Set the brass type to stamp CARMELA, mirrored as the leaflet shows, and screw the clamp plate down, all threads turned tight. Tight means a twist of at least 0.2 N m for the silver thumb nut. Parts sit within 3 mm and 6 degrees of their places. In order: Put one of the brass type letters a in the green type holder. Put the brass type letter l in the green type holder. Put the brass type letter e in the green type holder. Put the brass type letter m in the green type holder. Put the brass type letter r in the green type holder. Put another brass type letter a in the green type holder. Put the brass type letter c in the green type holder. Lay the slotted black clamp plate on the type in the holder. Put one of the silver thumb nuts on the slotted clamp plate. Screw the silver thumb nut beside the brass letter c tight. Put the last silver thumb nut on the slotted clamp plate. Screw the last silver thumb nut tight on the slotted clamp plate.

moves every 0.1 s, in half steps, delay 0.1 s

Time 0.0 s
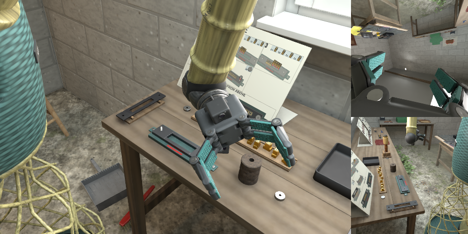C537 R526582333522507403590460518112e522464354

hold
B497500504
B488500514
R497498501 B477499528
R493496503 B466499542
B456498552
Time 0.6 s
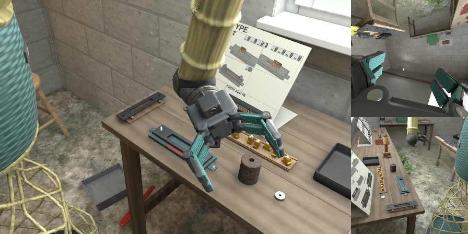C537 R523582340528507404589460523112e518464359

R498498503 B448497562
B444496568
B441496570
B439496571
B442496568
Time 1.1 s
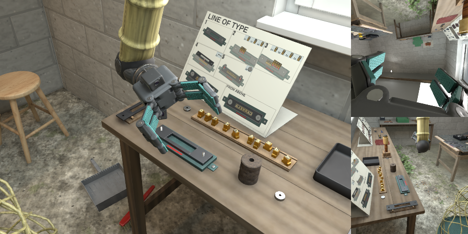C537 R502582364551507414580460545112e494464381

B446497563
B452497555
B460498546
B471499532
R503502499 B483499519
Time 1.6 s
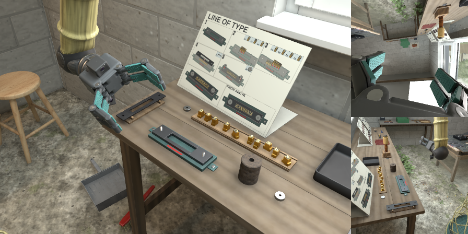C537 R478581380569507428568460562112e465464395

R506502499
hold
hold
hold
R508484503506500502500e479472492 B500500500
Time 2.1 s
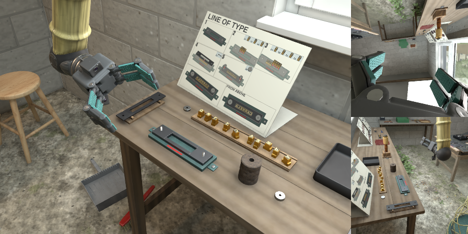C537 R478582380570507429567460562112e463464395

R523478509513502506500e465446480
R549494514526504511500e497452444
R574518523540504513460
R591536524546502515460
R593544523547502516460
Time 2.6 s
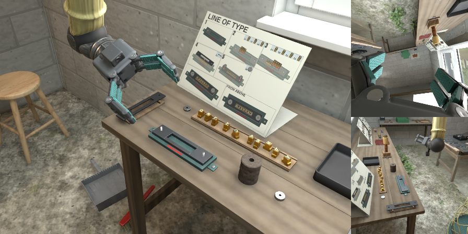C537 R494583385566533432573452548100e467454378

R588544524550504515460
R585542528551504514460
R587542526551506514462
R587542526552510512500
R585544528553516508500e555548390
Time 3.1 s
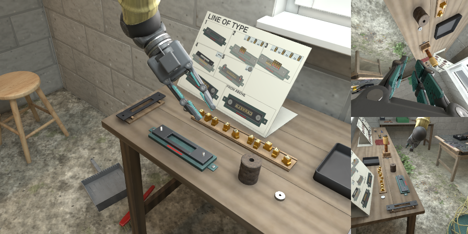C537 R516594392556566450582447521021e480458354

R586544531553520505500
R588546532554522503500
R585548532553526500500
R583552531553530498500
R583552531553534498500
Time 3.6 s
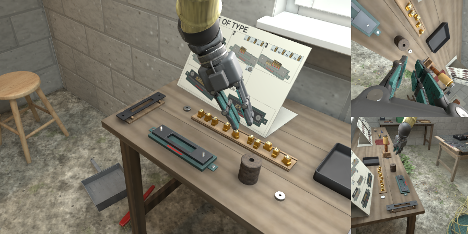C537 R542608402544587480583452471022e496477328

R582552530552536499500
R583552528550536498500
R584550527550536498500
R584550522552536499500
R583554514552534502500
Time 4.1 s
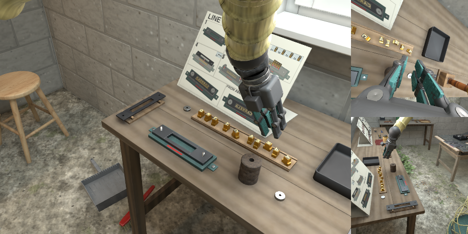C537 R565622411542591507564476427022e504496320

R576560509549530503500
R554562506536522501500
R528560502521514498500
R507538500511506498500
R497516501e503516495
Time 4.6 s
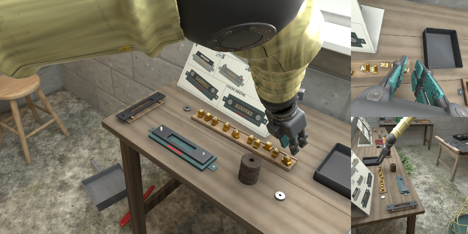C537 R578637412543587524550499413022e508509318

Re502510494
R498504499
hold
hold
hold
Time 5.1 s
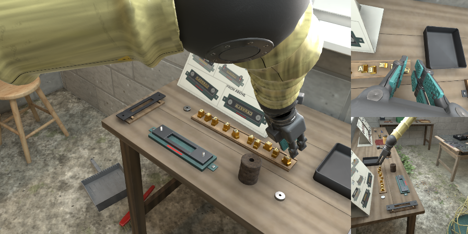C537 R578638413543587525550500413022e508512317

hold
R496496502
R496496502
hold
hold
R499516504
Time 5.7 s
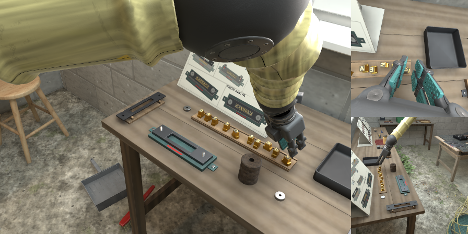C537 R578638413543587525550500413022e508511317

R500534507498500499500
R501534506
R498524503
R497514501
R498510499
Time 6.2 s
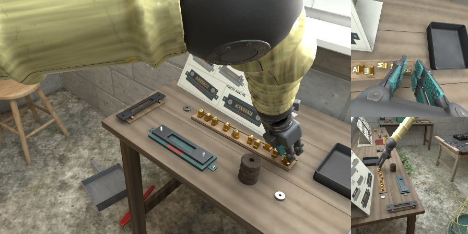C537 R578645414543587525550500413022e509515322

R500506500
hold
hold
R497496501500500500478
hold
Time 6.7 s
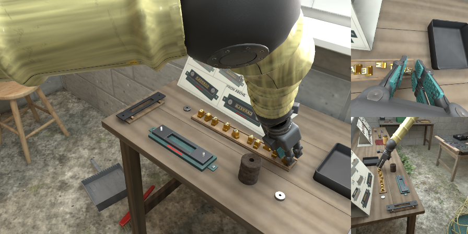C537 R578646414543587525550500413022e509516322

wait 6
R500500500
hold
R500500500
hold
hold
R500486500
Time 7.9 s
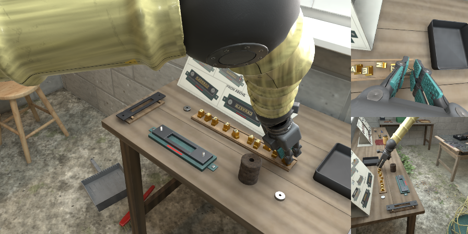C537 R578646414543587525550500413015e509516322

R497468501
R488444506498496496500
R478430514494492491500e490462479
R458448529487482484500e492466497
R437478541482472477500e497478522
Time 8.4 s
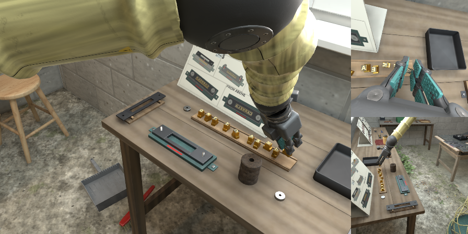C537 R575634415546585524554495416015e508508319

R425496548479462474500
R421502543479452474500
R420500535480444476500
R420498525479438481500e496482499
R420494517479436485500
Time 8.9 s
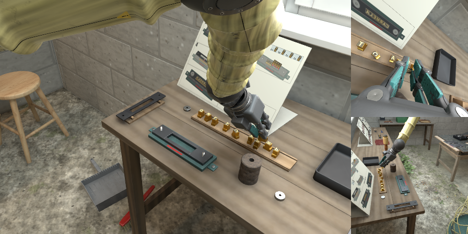C537 R556634425555578530577467445015e507504324

R418494509479436488500
R414492508480434494500
R412492507481438499500e481444521
R418496513487442508500
R423502520491446516500
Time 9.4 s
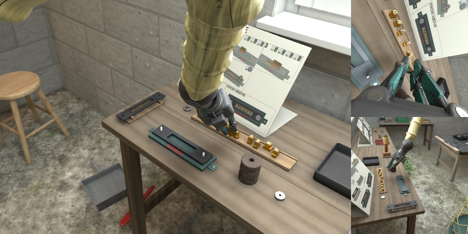C537 R533632428540580545588453505015e504493326

R433504526497454522500
R439504531501458527500
R441502532501460530500
R438500530500462532500
R436496526494464530500e473472595
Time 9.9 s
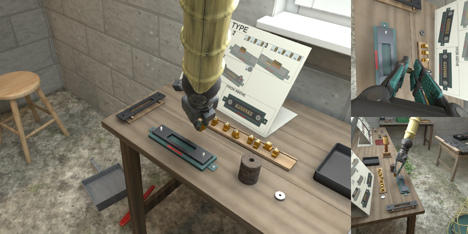C537 R514633434501585552584471545015e499484340

R433494519487466530500
R439514514481470523500
R451536507482474519500
R473536503489484512500
R493528500
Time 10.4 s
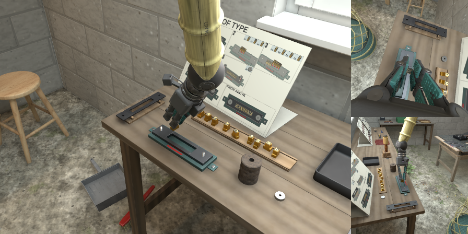C537 R497637438465587535569499572015e491482369

R500516500
R499508502
hold
hold
hold
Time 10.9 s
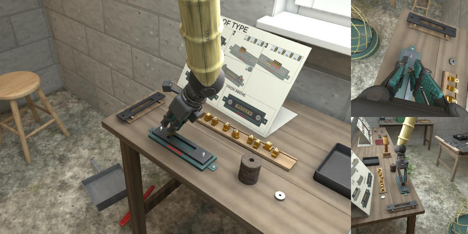C537 R497641439464587535569500573015e492485370

hold
R498502499502500497500
R497506498508500491500
R496506495514500488500
R496506495514500488500
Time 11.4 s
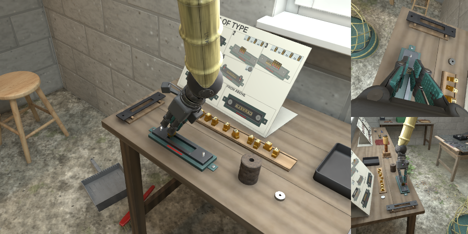C537 R497642438467587538568494573015e495486363

R497508498507500493500
R497508501
R494506501
R496506499498500503500
R498510499493500507500
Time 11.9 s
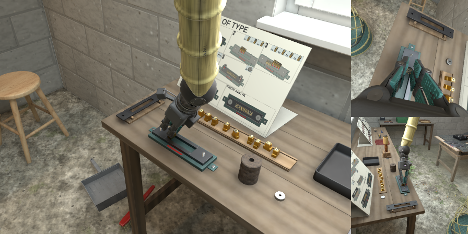C537 R496643438471586542568487572015e497488359

R501510506489500509500e483498556
R500508507489500509500e481500560
R499504509492500509500
R497504508495500504500
R494506508
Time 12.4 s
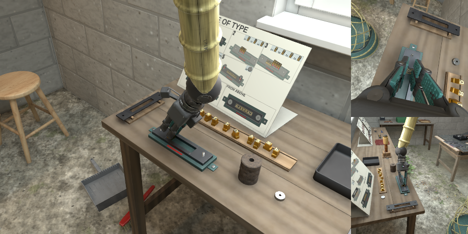C537 R496645439464587535569498573015e493488370

R493506507500500500500
hold
hold
R496504502502500501510
R498498499500502500507
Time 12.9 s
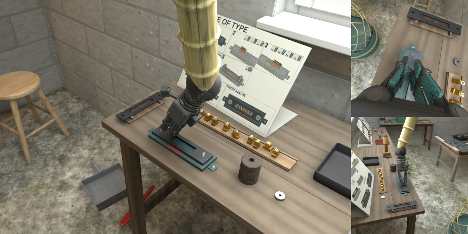C537 R496645439465587534568499573015e492488373

R498486499
R503470502501500498500
R520454516504504488500
R541448536505508479500
R564462555505508475500e478474521
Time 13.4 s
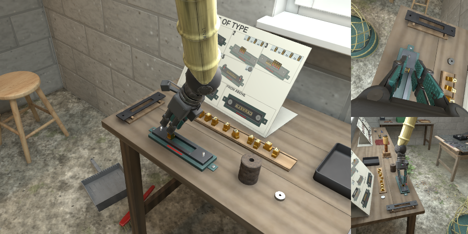C537 R499638442471589536570494571022e489480371

R584480565504506476500
R592492564502500490500
R592496557501494503500
R577498539497488518500e506558543
R559500524495484525500
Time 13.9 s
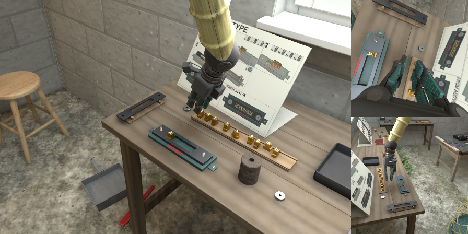C537 R522633458478590538569487571022e487488383

R536516511494486523500
R519532504496490517500
R509530501
R503516499
hold
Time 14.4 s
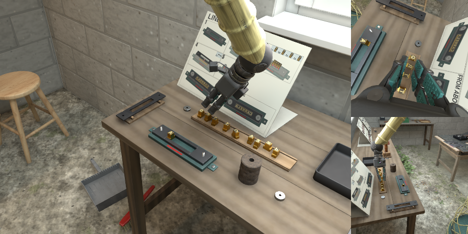C537 R529638461461587531563500578022e490502387

R497498501
hold
hold
hold
hold
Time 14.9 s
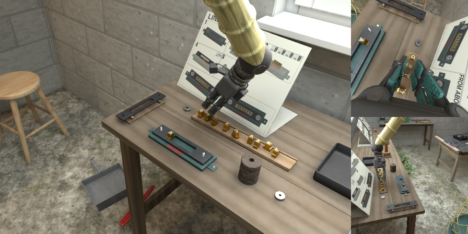C537 R529639461461587532563500578022e490502387

R499514502500502500500
R501528503500506500500
R501530503
R500524500
R498518499
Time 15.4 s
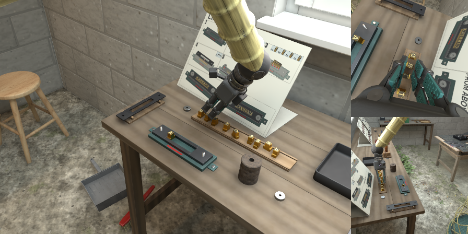C537 R530644461462587533565500576022e491507388

R499510502
R499506502
R498502499
hold
R500498500500500500478
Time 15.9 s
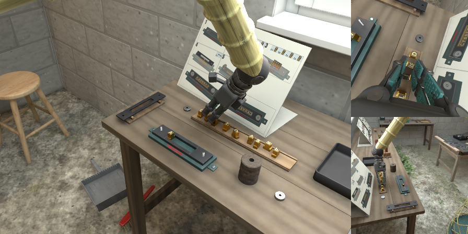C537 R530647461462587533565500576022e492508388

hold
hold
hold
hold
hold
R498486499
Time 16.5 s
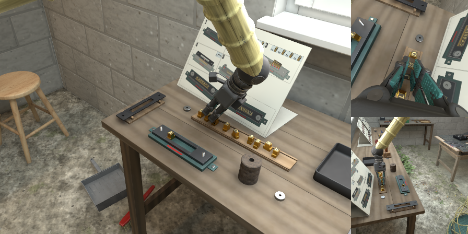C537 R530646461462587533565500576015e492508388

R498470499500502500500e493474500
R498452503500514500500
R495442507501526503500
R493458507501544506500
R491480506500560507500
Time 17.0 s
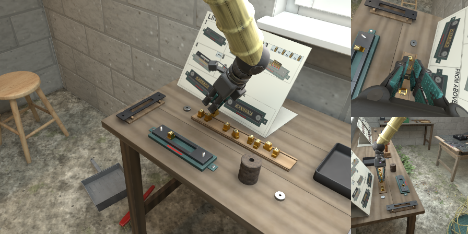C537 R529636462468586540580501561015e490496384

R491494503498566506500e493458483
R491496499497566501500e488456489
R489496488493560493500e483454493
R489494478490554486500e479450495
R493492468488546479500
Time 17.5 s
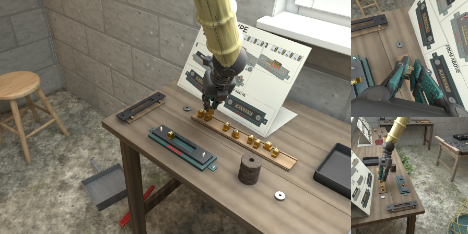C537 R527635460498588548600500506015e487484380

R494490459486540475500
R492490455488538475500
R490490454490540476500
R488492455491546482500
R485492458495552487500
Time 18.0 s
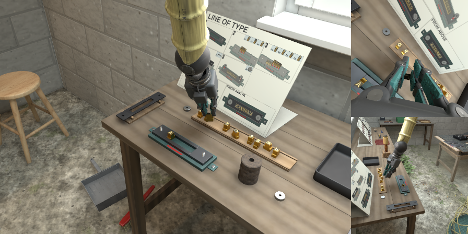C537 R525633448530589534593479471015e487478373

R482494466498558489500e509506484
R480494469504562491500e509512494
R480498476509566494500e504514508
R477502484513570499500
R475502490514570500500
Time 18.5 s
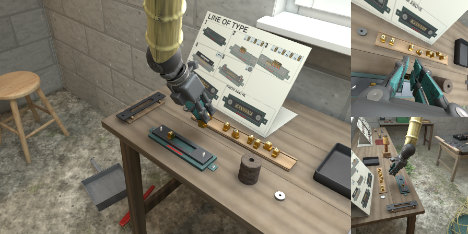C537 R519632438551585510554477419015e489480371

R473500493516570501500
R472504495516570501500
R472504495513570502500
R472502495513570502500
R469502493513570499500e504520512
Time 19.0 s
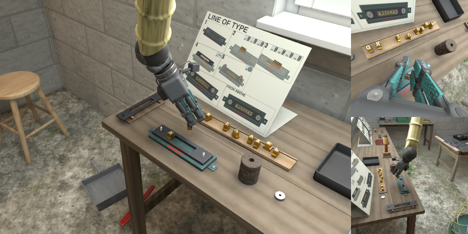C537 R511632436549586487490491401015e489484375

R468504490509570497500
R469506493508568496500
R470520494508564496500
R476532493505554496500
R486532495501532498500
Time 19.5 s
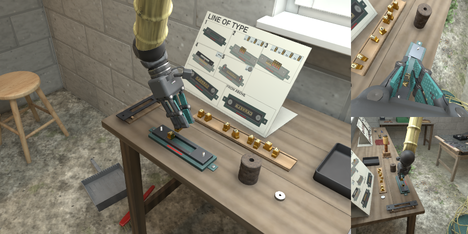C537 R504636434539587468438499422015e489489380

R496524499
R497516501
R498510499503500499500
hold
hold
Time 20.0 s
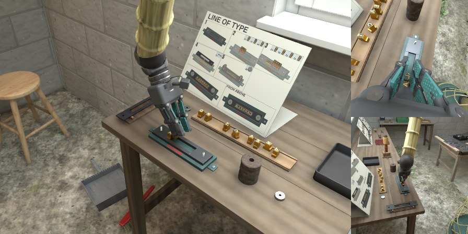C537 R503641433536587465430500428015e490495383

hold
R497500501502498497500
R496504499506498495500
R493506495508500491500
R493506495510500490500
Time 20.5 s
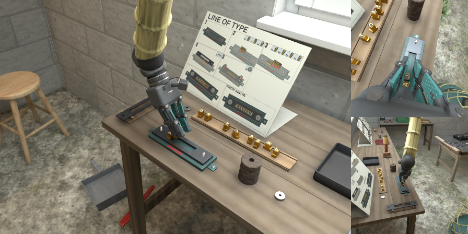C537 R502642433539587469431506428015e490494383

R493506495511498491500
R494508498
R496508499
R497508498
R497506498
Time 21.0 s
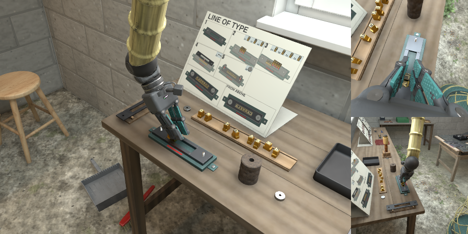C537 R501644432543586474432512428015e489494384

R497504501495500504500
R501506503492500509500
R501508506490500510500
R501508506489500509500
R497506508493500507500
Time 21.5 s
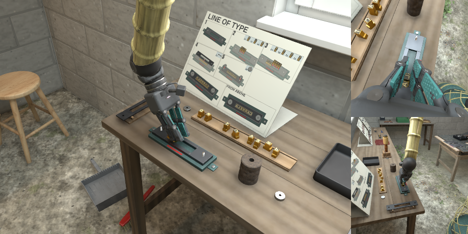C537 R501646433537587467431502427015e490497385

R494506508
R495508507
hold
hold
R499504502500500500510
R498498499500500500507
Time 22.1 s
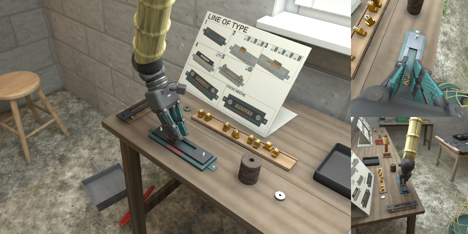C537 R501646434536587466431500427015e490498386

R500486500
R504470501
R516450499504496498500
R534436497509492497500
R567452495515488496500
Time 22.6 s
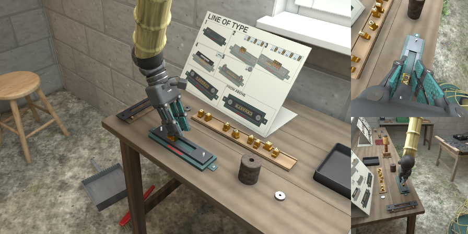C537 R503638434538587469433503426022e490490379

R593478492516486494500
R603490491513486495500
R608490492511486495500
R606488491506490495500
R607490489501494496500
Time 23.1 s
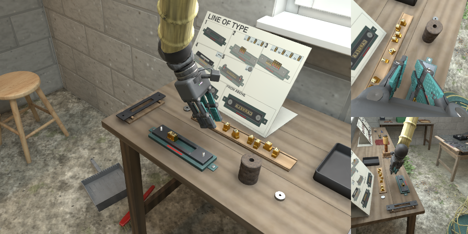C537 R527632432544589484442514420022e495488366

R608496488494500498500
R604500487489504502500
R601504488482506505500
R588510488478510507500
R555528494485508504500
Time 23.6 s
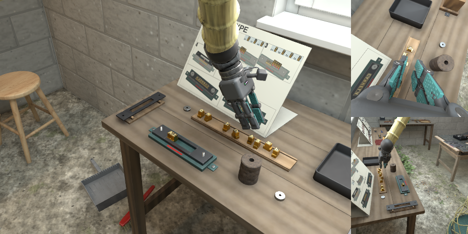C537 R558632429541587475441505420022e499500365

R523542499493504500500
R505532496
R498514499
hold
hold
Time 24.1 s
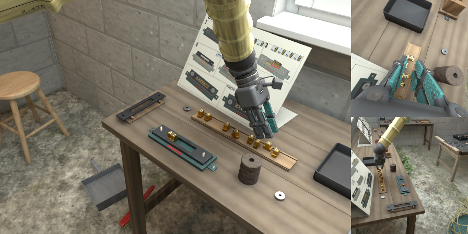C537 R564639429539587469438500421022e500507369

hold
R498518499
R497532498
R498534499499498502500
R499524502
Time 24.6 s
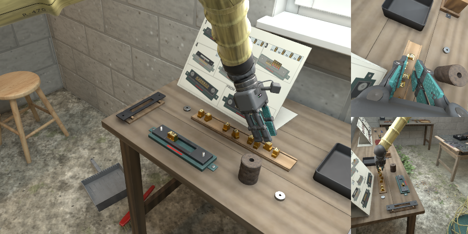C537 R563643428540586469438500421022e500509370

R497518501
R499510502
hold
hold
R498500499501500498478
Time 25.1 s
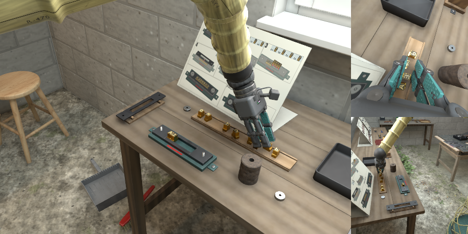C537 R564647429539587469439499421022e501513372

hold
hold
hold
hold
hold
R500486500
